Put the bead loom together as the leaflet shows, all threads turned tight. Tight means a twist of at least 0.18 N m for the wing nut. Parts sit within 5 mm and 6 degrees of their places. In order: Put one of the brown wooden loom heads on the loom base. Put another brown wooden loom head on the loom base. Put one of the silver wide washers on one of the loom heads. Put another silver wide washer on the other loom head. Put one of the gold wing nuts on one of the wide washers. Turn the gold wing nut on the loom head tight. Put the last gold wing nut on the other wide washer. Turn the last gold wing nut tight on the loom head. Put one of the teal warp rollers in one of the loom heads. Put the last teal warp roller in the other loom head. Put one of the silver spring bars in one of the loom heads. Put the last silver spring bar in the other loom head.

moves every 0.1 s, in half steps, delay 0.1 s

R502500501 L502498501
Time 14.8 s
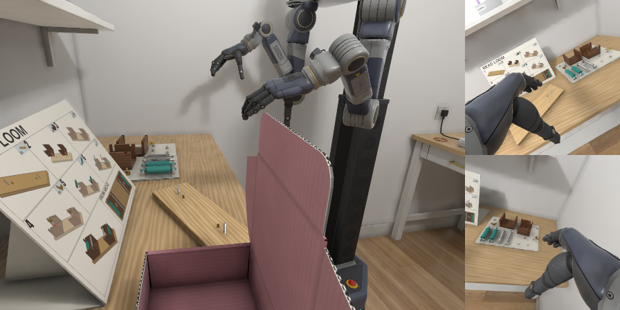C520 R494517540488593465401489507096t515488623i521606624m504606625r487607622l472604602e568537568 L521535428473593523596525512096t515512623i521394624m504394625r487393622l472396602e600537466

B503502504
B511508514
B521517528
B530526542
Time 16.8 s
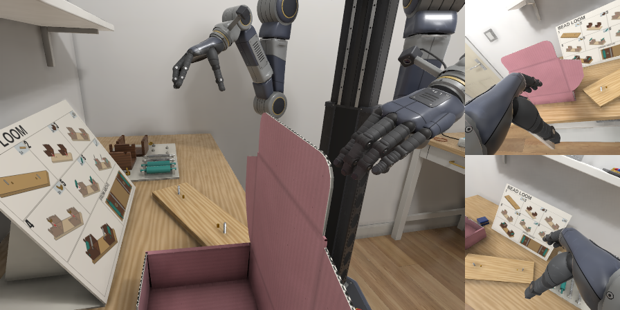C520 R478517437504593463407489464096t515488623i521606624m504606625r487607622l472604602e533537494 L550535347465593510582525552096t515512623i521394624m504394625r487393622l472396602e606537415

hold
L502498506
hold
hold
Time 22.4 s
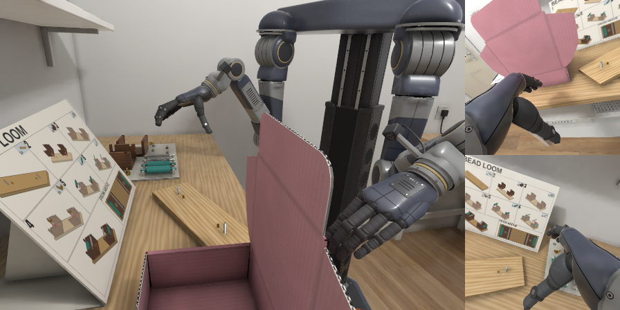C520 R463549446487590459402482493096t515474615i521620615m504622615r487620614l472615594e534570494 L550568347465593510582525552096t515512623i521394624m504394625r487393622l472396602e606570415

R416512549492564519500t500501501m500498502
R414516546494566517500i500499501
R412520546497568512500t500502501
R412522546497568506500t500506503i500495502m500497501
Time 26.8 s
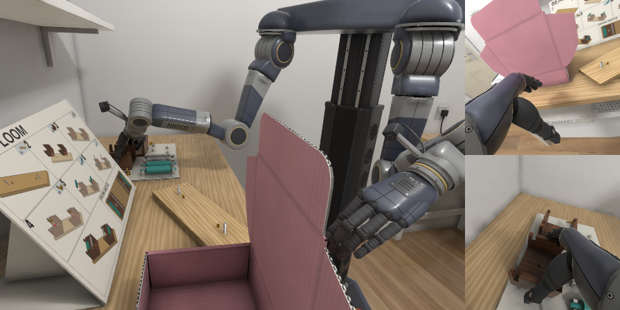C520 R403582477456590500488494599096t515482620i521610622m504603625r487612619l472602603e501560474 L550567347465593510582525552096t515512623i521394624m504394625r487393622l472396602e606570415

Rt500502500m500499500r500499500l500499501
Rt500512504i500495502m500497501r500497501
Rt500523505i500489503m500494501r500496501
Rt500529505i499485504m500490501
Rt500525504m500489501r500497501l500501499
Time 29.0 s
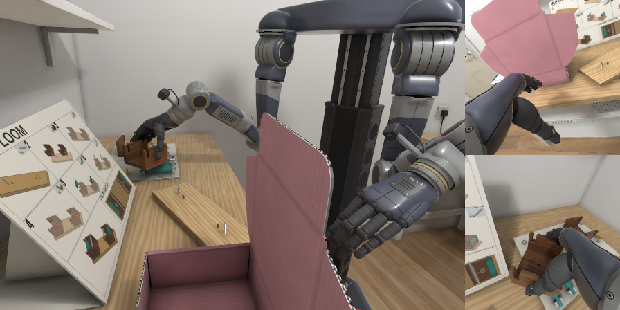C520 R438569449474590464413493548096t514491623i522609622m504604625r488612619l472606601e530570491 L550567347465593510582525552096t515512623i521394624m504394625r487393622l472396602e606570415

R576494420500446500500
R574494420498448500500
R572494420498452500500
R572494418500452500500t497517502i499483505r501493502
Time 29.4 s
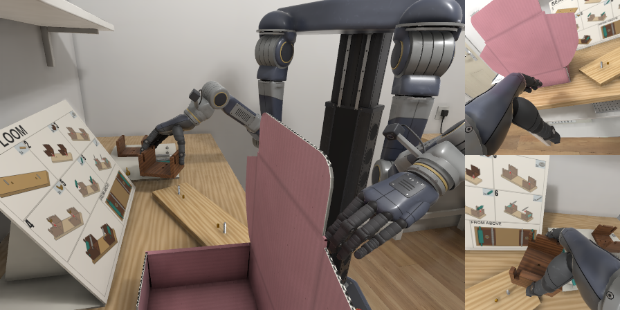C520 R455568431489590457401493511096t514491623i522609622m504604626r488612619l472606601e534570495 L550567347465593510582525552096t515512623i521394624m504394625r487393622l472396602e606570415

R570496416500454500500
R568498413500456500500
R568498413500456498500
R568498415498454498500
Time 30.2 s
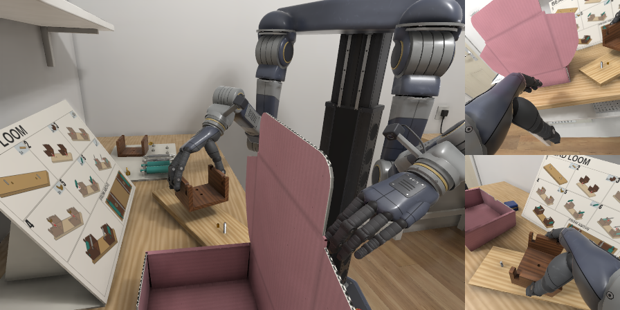C520 R484569396518590460414494449096t514491623i521610622m504604626r488610619l472606601e528569489 L550568347465593510582525552096t515512623i521394624m504394625r487393622l472396602e606570415

R516500484498488500500
hold
Rt498516502r500494502
R500498502
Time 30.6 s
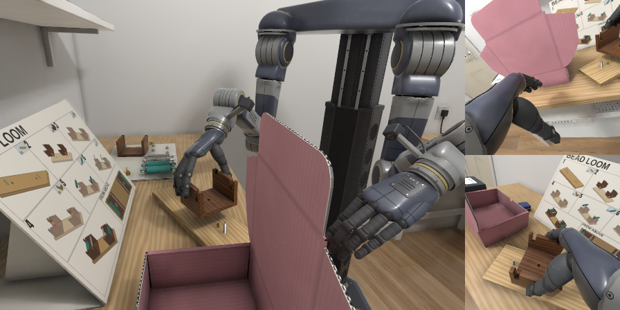C520 R487569392521590461419494442096t515491623i521609622m504604626r488610619l472606601e526569487 L550567347465593510582525552096t515512623i521394624m504394625r487393622l472396602e606570415

R500498500
R507498495
R514498485
R523500473
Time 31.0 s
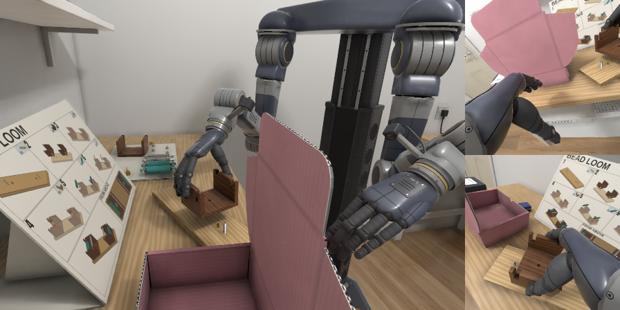C520 R488569391521590461419494442096t515491623i521609622m504604626r488610619l472606601e526569486 L550568347465593510582525552096t515512623i521394624m504394625r487393622l472396602e606570415

R530502463498500502500
R533504458
R531504459
R526504471498500502500
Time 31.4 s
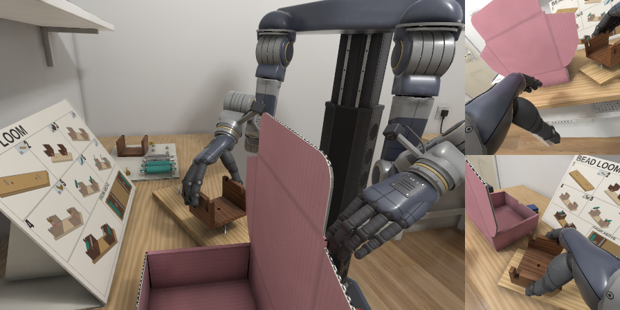C520 R494570382520589460419493442096t515491623i521609622m504604626r488610619l472606601e524569483 L550568347465593510582525552096t515512623i521394624m504394625r487393622l472396602e606570415

R516504484i499480505m502485500r500493503
R507502495
hold
hold
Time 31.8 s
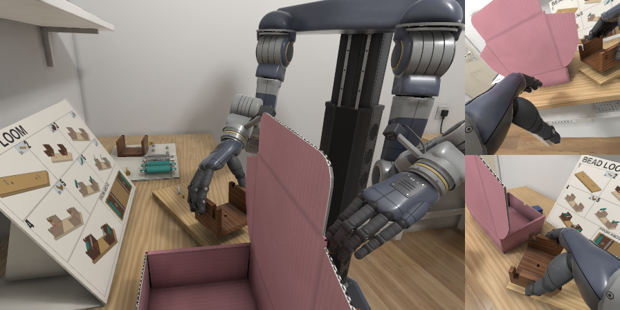C520 R497571379520589460419492442096t516491623i521609622m504603626r487610619l472606601e524568481 L550567347465593510582525552096t515512623i521394624m504394625r487393622l472396602e606570415

Rr500492503
hold
hold
R500498504
hold
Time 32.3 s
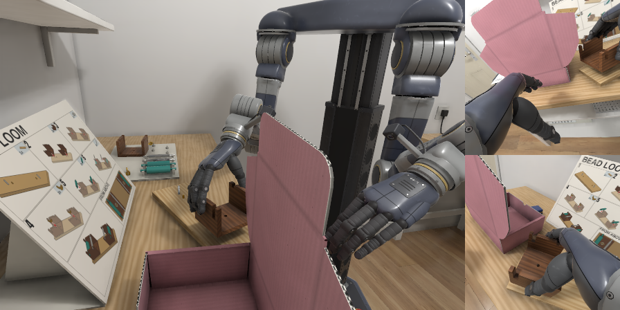C520 R497571379520589460419492442096t516491623i521609622m504603626r487610620l472606601e524568481 L550568347465593510582525552096t515512623i521394624m504394625r487393622l472396602e606570415

Rt495516502r501491503
R502498502
hold
R502500502
R502504502502498502500
R502506500
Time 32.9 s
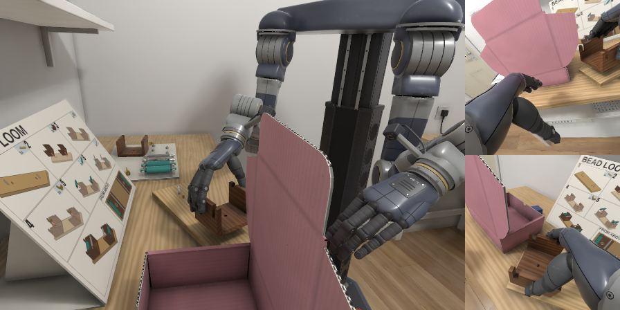C520 R497571379520589459419492442096t516491623i521609622m504603626r487609620l472606601e524568482 L550568347465593510582525552096t515512623i521394624m504394625r487393622l472396602e606570415

R500508500502500502500
R500510502502500502500t494517502r502492503
R502510502
R502510502
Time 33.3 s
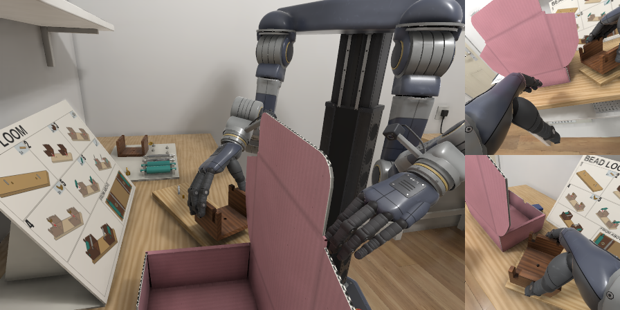C520 R497573379518590461419491441096t516491623i521609622m504603626r487609620l472606601e524568482 L550568347465593510582525552096t515512623i521394624m504394625r487393622l472396602e606570415

R502510502
R500510502m501486501r501490503
R500510502
R500508504
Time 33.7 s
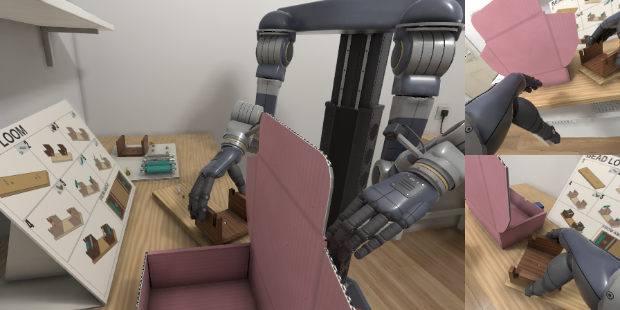C520 R497576379518590461419491441096t516491623i521609622m504603626r488610620l472606601e525569483 L550568347465593510582525552096t515512623i521394624m504394625r487393622l472396602e606570415

R500508504
R500510502
R502510502
R502508502
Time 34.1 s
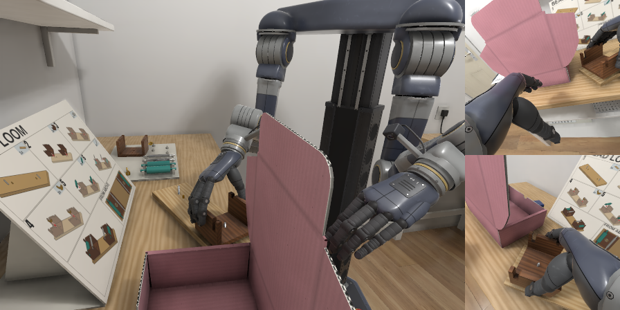C520 R497579379518590461419491441096t516491623i521609622m504603626r488609620l472606601e526569484 L550568347465593510582525552096t515512623i521394624m504394625r487393622l472396602e606570415

R502504502
R502510504i499484504r500489503
hold
hold
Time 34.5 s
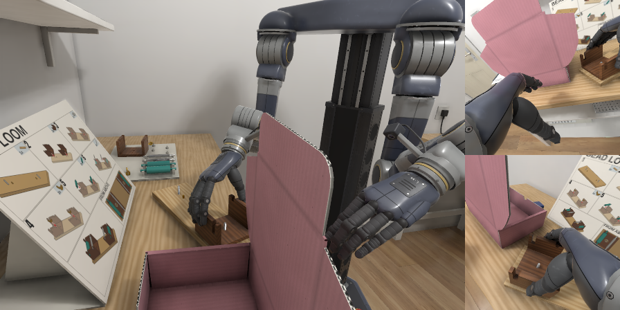C520 R497578379517590460420489441096t514491623i521606623m505603626r489605621l472606601e526569484 L550567347465593510582525552096t515512623i521394624m504394625r487393622l472396602e606570415

R500500502500500500500t498517501m500485500
hold
hold
R500506502t498516501r499494502
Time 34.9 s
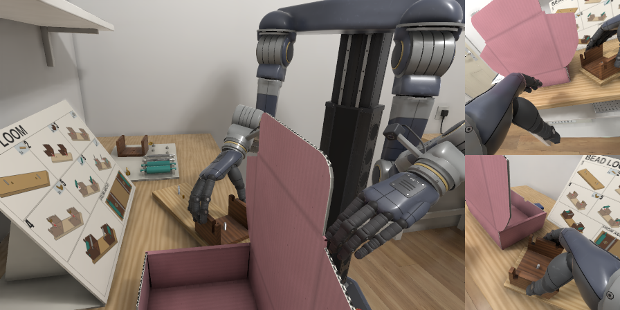C520 R497577379516590459420488441096t514493623i521606623m505603626r488604622l472606601e526569485 L550568347465593510582525552096t515512623i521394624m504394625r487393622l472396602e606570415

hold
R500498502500500500500
hold
hold
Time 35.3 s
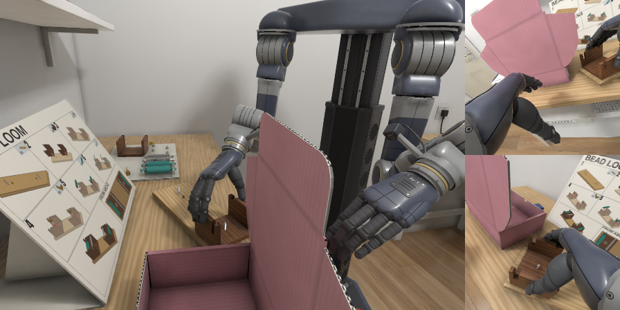C520 R497576379516590459420487441096t515493624i521606623m505603626r488604622l472606601e526569485 L550567347465593510582525552096t515512623i521394624m504394625r487393622l472396602e606570415

hold
R500506502t497514502i500486503m500485501r501495501
R500512502502500496500t499506501i500494502m500493501r500498501
R500522504505500493500t501500500i500501500m500501500r500501500
R500524504507502493500t500499500i500502499m500502500r500502500l500502499
R500520502t499498500i499502498m500503499r500502499l500504498
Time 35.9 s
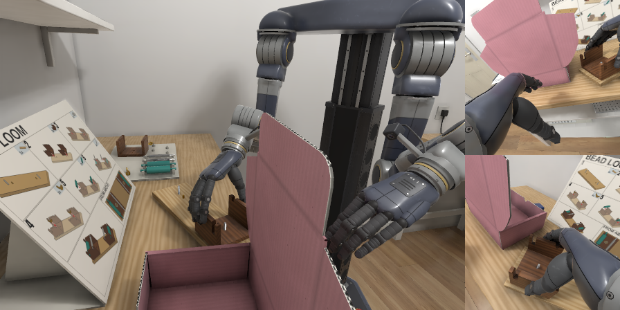C520 R497578379517590460420489441096t517491623i522608623m505605626r488607621l472606601e526569485 L550567347465593510582525552096t515512623i521394624m504394625r487393622l472396602e606570415

Rt498498500i499502498m500504499r499502499l500505497
Rt498494497i499509494m500509495r499503497l500507494
Rt498491495i500512492m499507496r499505497
Rt498491494i500508495r499506496l500502498
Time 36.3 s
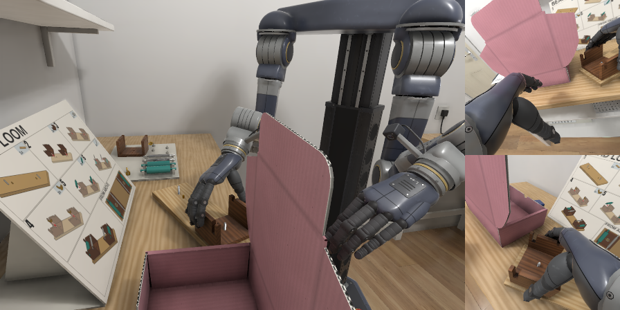C520 R497580379518590461419491441096t515481620i521617617m505613622r487612618l472614595e526569484 L550568347465593510582525552096t515512623i521394624m504394625r487393622l472396602e606570415

Rt499496497i500501500r500506496l500498502
Rt500502500i500496504r500501500
Rt501503502i500494505r500498501
hold
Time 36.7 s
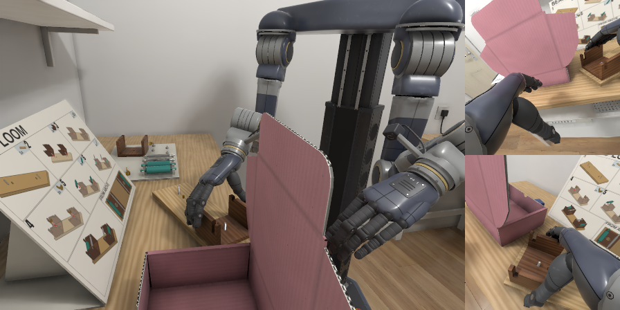C520 R497580379518590461419491442096t515479618i521617618m504614621r487616616l472612597e526569485 L550567347465593510582525552096t515512623i521394624m504394625r487393622l472396602e606570415

Rr500499501
Rt500501500i500499500
hold
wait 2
R502488502t500498499i500502499m500502499r500502499l500502499
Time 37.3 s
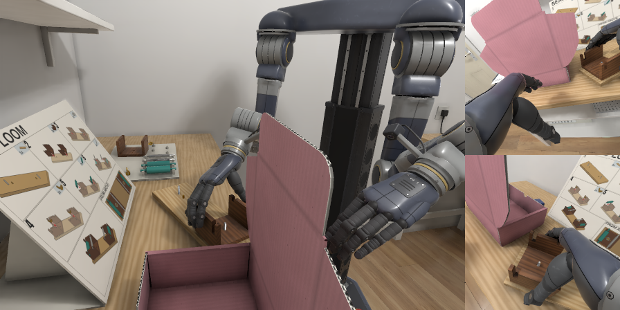C520 R497580379518590461419491442096t515480618i521614619m504614621r487615617l472612597e526569485 L550567347465593510582525552096t515512623i521394624m504394625r487393622l472396602e606570415

R502476502t499496497i500504497m500504497r500504497l500504497
R500462502t499496498
R498452504
R492452515t501499500
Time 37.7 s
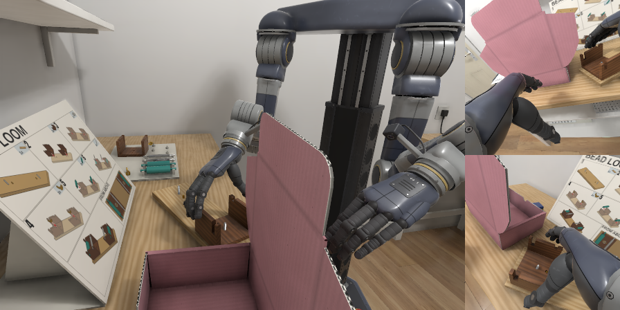C520 R497572379518590461419491442096t514476616i521617617m504618618r487619614l472615594e524568481 L550567347465593510582525552096t515512623i521394624m504394625r487393622l472396602e606570415

R482460530500504500500
R464474552500508500500
R449486575500510498500t500500499
R442494586500510498500
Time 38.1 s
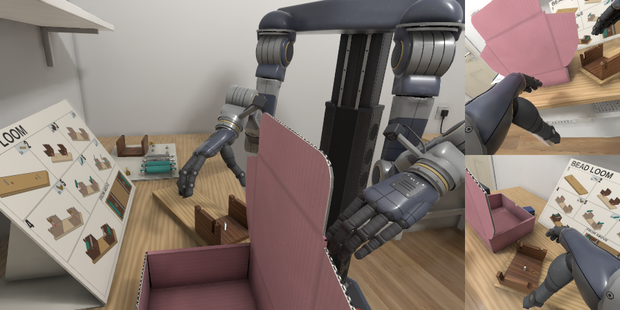C520 R491566387517590460417491445096t515476617i521618616m504618618r487619614l472616594e524568482 L550568347465593510582525552096t515512623i521394624m504394625r487393622l472396602e606570415

R439496590500512500500
R437496591500512500500
R437498591500510500500
R437498591500510500500
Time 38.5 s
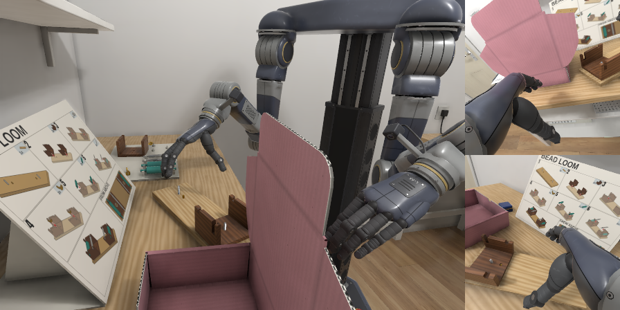C520 R475566409514590459412492453096t515476616i521618616m504618618r487619614l472616594e530570492 L550567347465593510582525552096t515512623i521394624m504394625r487393622l472396602e606570415

R437498593500512498500
R435500595500512498500
R434500597500512500500
R432500599500512500500
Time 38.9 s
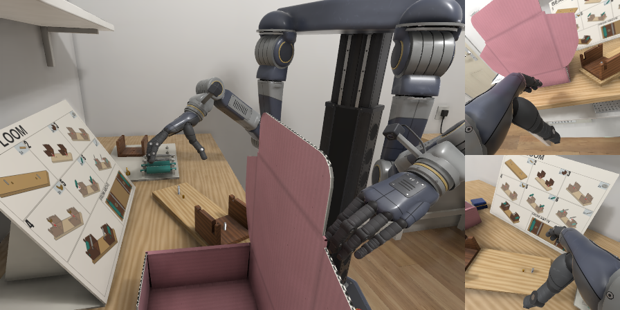C520 R460565430511590457408492461096t515476616i521618616m504618618r487619614l472616594e532570493 L550567347465593510582525552096t515512623i521394624m504394625r487393622l472396602e606570415

R430500601502512500500
R430500601502510500500
R432500601500510500500
R432502601500512500500
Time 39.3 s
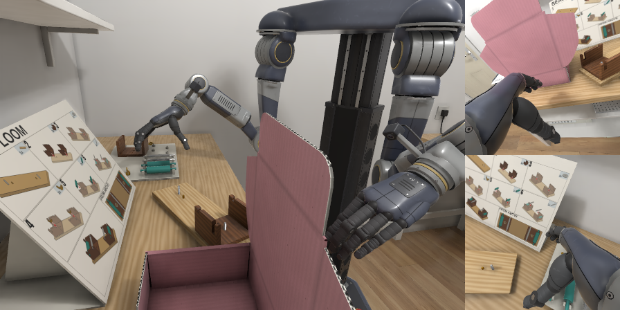C520 R446566449508590457406493467096t515476616i521618616m504618618r487619614l472616594e528570490 L550567347465593510582525552096t515512623i521394624m504394625r487393622l472396602e606570415

R432502601500512500500
R434502597500512500500
R437502595500512500500
R437502593500512500500
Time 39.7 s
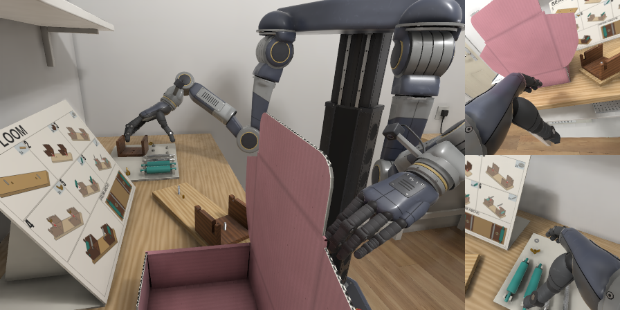C520 R429566474504590456403493477096t515476616i521618616m504618618r487619614l472616594e513567488 L550567347465593510582525552096t515512623i521394624m504394625r487393622l472396602e606570415

R437502591502510500500
R439504592502510500500
R439504592500512500500
R440504588500512500500
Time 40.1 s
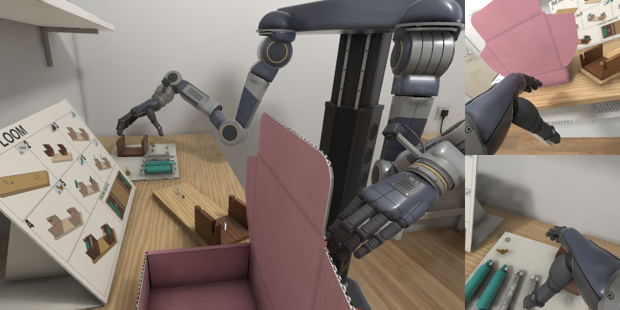C520 R415568494501589455401494485096t515476616i521618616m504618618r487619614l472616594e499561492 L550567347465593510582525552096t515512623i521394624m504394625r487393622l472396602e606570415

R444504582502510500500
R458504564502508500500
R473504541500508500500
R488502521
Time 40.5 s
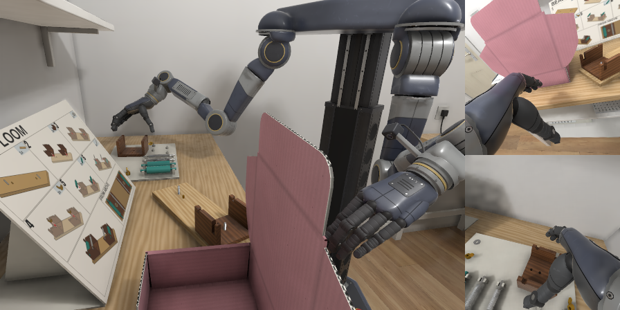C520 R405569507499589455401494490096t515476616i521618616m504618618r487619614l472616594e490556496 L550567347465593510582525552096t515512623i521394624m504394625r487393622l472396602e606570415

hold
R504496500502500502500
hold
R502500498t500501501i500497502m500497502r500497502l500497502
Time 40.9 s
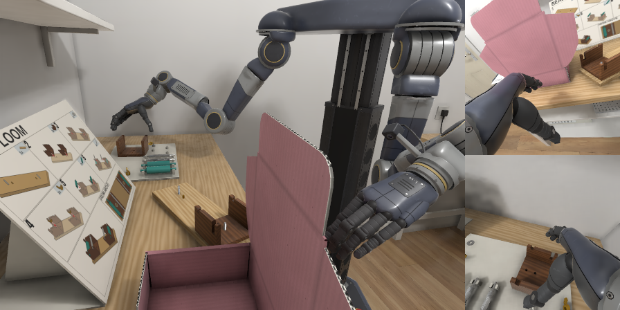C520 R404569509498590456401494491096t515476616i521618616m504618618r487619614l472616594e489556497 L550567347465593510582525552096t515512623i521394624m504394625r487393622l472396602e606570415

R502508498t500503502i500501500m500499500
R502518498t500510505i500496502m500497501
R502530498t500502501i500498501m500499501
R502540498t500505502i500496502m500499501
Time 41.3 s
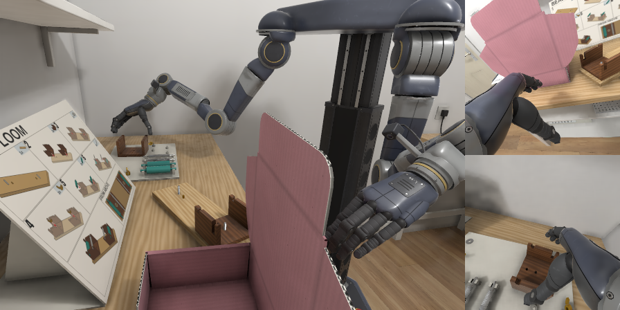C520 R404572508498590456401494491096t515482619i521615618m504616619r487616616l472612596e490556497 L550567347465593510582525552096t515512623i521394624m504394625r487393622l472396602e606570415

R502544498t500495498i500500501
R502540498502500502500t500499500i500501500
R502526500t500497499i500501500l500500501
R504514500
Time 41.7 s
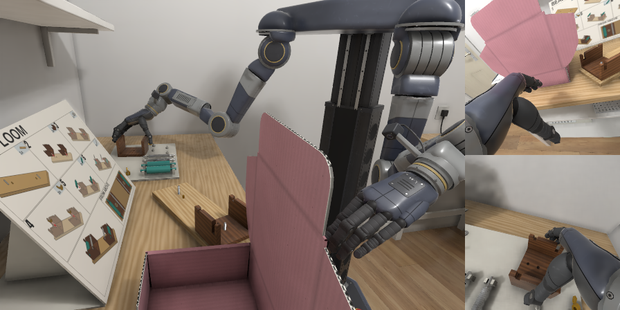C520 R404581508498590456401494491096t515480619i521615619m504615620r487616616l472613596e493558496 L550567347465593510582525552096t515512623i521394624m504394625r487393622l472396602e606570415

hold
hold
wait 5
R502498498t500504502i500494503m500496503r500495503l500496503
hold
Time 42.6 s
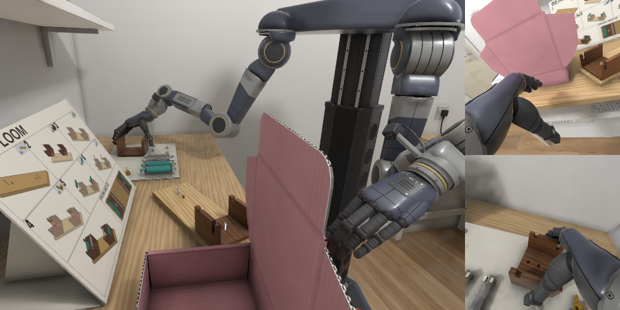C520 R404582508498590456401493491096t515479618i521615619m504615620r487616616l472612597e494559496 L550567347465593510582525552096t515512623i521394624m504394625r487393622l472396602e606570415

Ri500494503m500496503r500495503l500496503
R504498500i500501500m500495503r500495503l500494504
R504498500t500498499m500495502r500501500l500494504
Rt500498499m500494502l500495503
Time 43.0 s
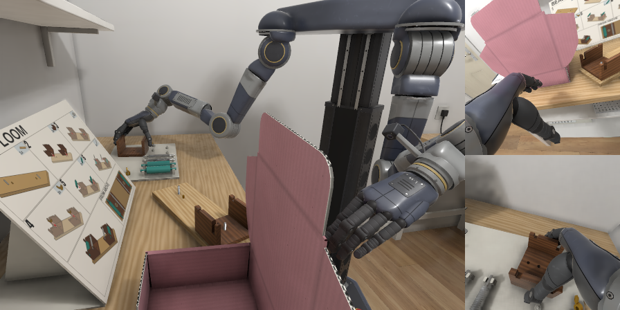C520 R404582508498590456401493491096t515482620i521611622m504610624r487611620l472607601e494559496 L550567347465593510582525552096t515512623i521394624m504394625r487393622l472396602e606570415

Rm500495501
hold
Rm500495500
Rm500495500
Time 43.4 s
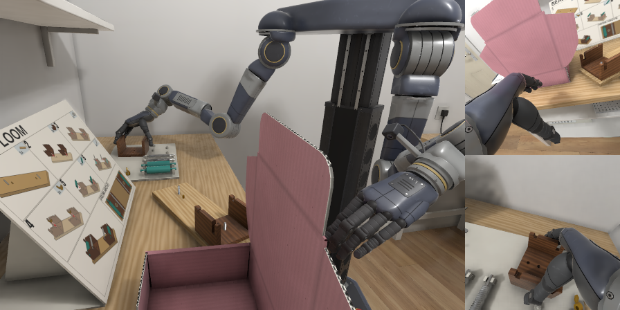C520 R404582508498590456401493491096t515480619i521612621m504603625r487613619l472602603e494559496 L550567347465593510582525552096t515512623i521394624m504394625r487393622l472396602e606570415

Rm500495500
Rt500510503i500493502m500498500r500497501l500498501
Rt500521505i500487504m500496500r500496501
Rt500528506i500483505m500493501r500495502
Rt500522504m500489501r500496501l501502499
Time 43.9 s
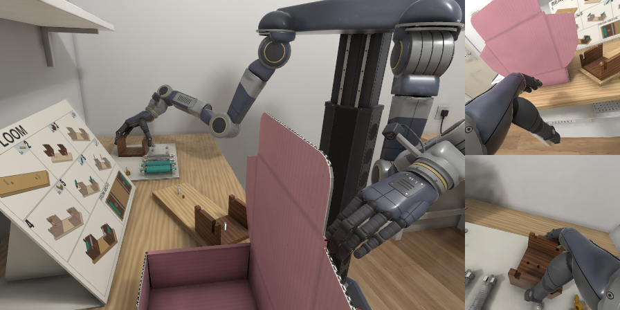C520 R404582508498590456401493491096t516490622i521608622m504602625r487610620l471601604e494559496 L550567347465593510582525552096t515512623i521394624m504394625r487393622l472396602e606570415

Rt499519503i499485504m500488501 L502500500
hold
Rl500499500
hold
Ri499485504m500488500l500501499
Rt499518503l500504498
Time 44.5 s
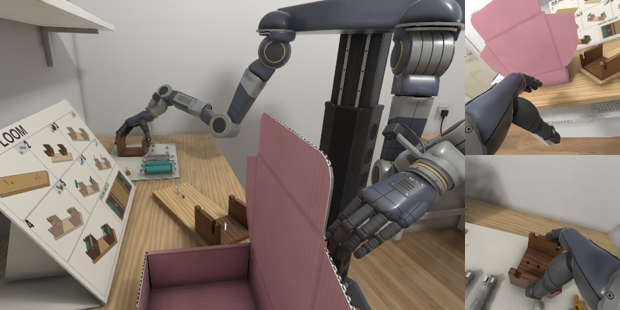C520 R404582508497590456401493491096t515490622i521607623m504601626r487608620l472602603e494559496 L550567347465593510582525552096t515512623i521394624m504394625r487393622l472396602e606570415

R502500500
R502502500
Rt498518503l500498501
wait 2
R502490498l500501499
R507478495500498498500
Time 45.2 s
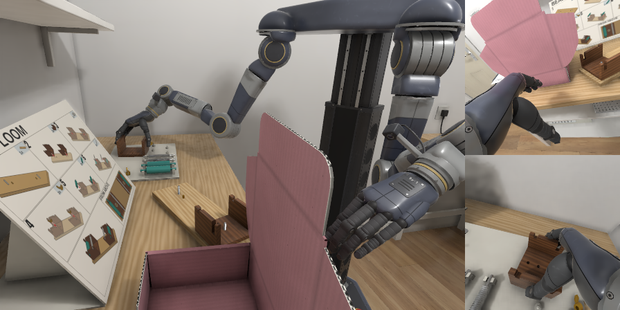C520 R404582508497590456401493491096t515490622i521607623m504601626r487608620l472604602e494559496 L550568347465593510582525552096t515512623i521394624m504394625r487393622l472396602e606570415

R517462476500494500500
R534454454500488500500
R550460429500482500500
R560470412498480500500t498517503l500501500
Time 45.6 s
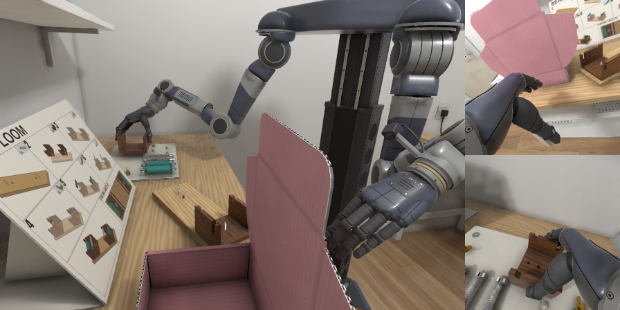C520 R409575501501590457401493485096t515490622i521607623m504601626r487608620l472605601e497561493 L550567347466593509582525552096t515512623i521394624m504394625r487393622l472396602e606570415

R565478405498480500500
R565482405500480500500
R565486407500480500500m501488501l500498501
R563488409498480500500
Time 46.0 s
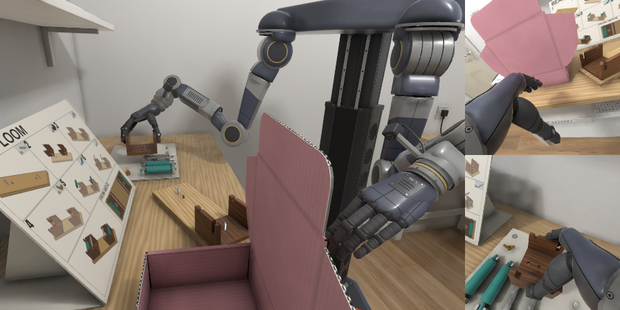C520 R422571482506590457404493472096t514490622i521607623m504601626r487608620l472606601e505564490 L550568347466593510582525552096t515512623i521394624m504394625r487393622l472396602e606570415

R563490409498480498500
R565494407500480498500m501488500l500501499
R565496405500480500500
R565496405498480500500
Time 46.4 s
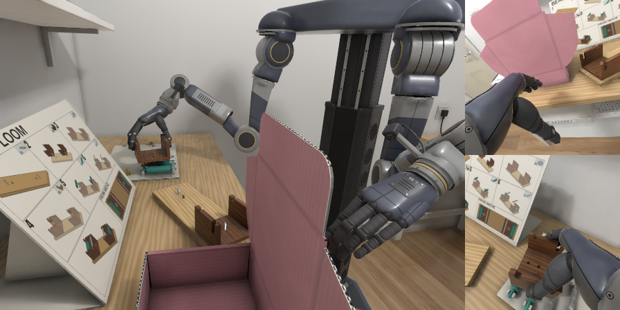C520 R436569462513590459409494458096t514490622i521607623m504601626r487608620l472604602e516568488 L550568347465593510582525552096t515512623i521394624m504394625r487393622l472396602e606570415

R565498405498482500500
R563502411500482500500t499516502r500498501l500501500
R548504433500484500500
R531502455498490500500
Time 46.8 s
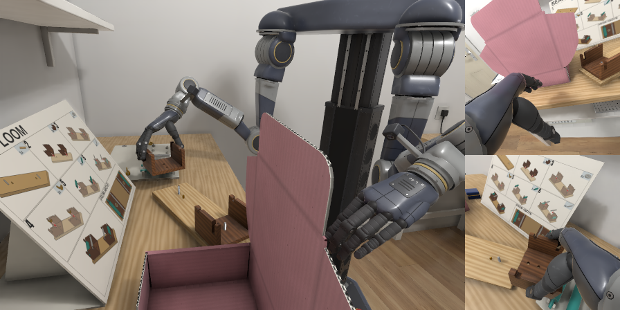C520 R450569441519590461416494446096t514490622i521607623m504601626r487608620l472606601e524569488 L550568347465593510582525552096t515512623i521394624m504394625r487393622l472396602e606570415

R516502480r500497501l500498501
hold
R500498502
Rr500491503l500501499
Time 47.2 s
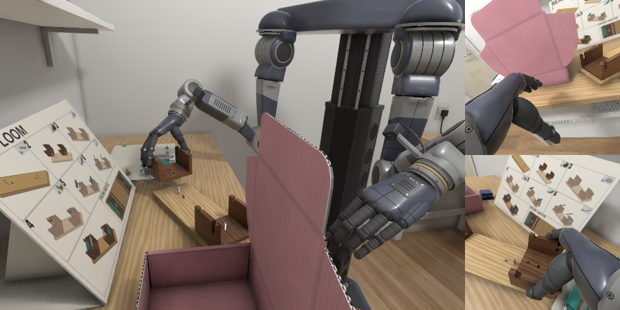C520 R455570435520590461419494442096t515490622i521607623m504601626r487608620l472604602e526569489 L550568347465593510582525552096t515512623i521394624m504394625r487393622l472396602e606570415

hold
hold
Rt495514501i500483504m501487500r501493502
hold
